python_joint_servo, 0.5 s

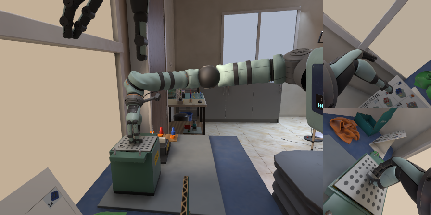R joints 84 35 -64 48 141 -87 -40, 610 -90 173, -2 0 -100, 1 100 0, 7, tips 13 28 104, 20 47 105, 5 48 105. L joints 130 85 -98 114 -127 71 -135, 538 240 445, 34 0 -94, -94 0 -34, 81, tips 13 10 103, 18 -89 104, 3 -90 105. Torso joints 257. Base. Camera 426 501 413, 15 -96 -22, -99 -15 -4
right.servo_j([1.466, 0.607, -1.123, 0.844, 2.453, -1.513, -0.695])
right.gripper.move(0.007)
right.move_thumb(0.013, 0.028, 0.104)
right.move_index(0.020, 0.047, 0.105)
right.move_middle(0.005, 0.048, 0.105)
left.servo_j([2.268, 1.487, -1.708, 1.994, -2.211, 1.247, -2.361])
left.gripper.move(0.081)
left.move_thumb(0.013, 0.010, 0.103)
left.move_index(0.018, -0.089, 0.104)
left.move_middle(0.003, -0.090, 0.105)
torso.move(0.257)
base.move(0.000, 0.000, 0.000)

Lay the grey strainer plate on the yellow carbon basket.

right.servo_j([1.447, 0.599, -1.116, 0.835, 2.443, -1.498, -0.718])
right.gripper.move(0.000)
right.move_thumb(0.014, 0.043, 0.099)
right.move_index(0.019, 0.040, 0.102)
right.move_middle(0.005, 0.042, 0.102)
